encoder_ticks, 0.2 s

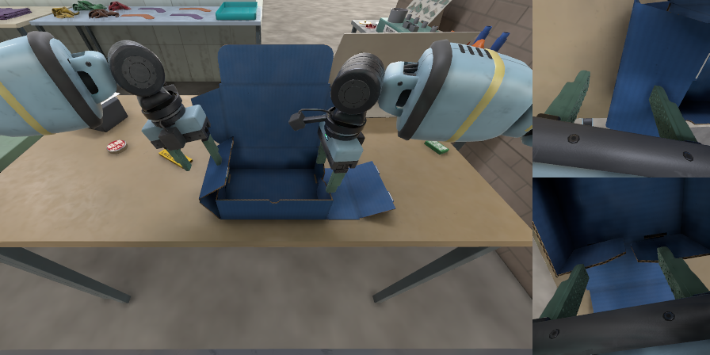R joints 129 33 -97 98 95 -86 -30, 529 -140 908, 3 1 -100, 100 8 3, 78. L joints 129 39 -94 96 104 -78 55, 542 147 931, 0 -25 -97, -1 -97 25, 68. Torso joints 358. Base. Head 0 49. Camera 207 0 1257, 66 0 -75, 0 -100 0
3512,2420,950,3162,3132,1070,1709,78,3510,2493,979,3135,3237,1157,2673,68,358,0,0,2048,2047,2603

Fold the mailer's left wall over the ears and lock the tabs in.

3500,2421,939,3167,3114,1086,1716,80,3483,2499,991,3130,3265,1210,2650,77,358,0,0,2048,2047,2602
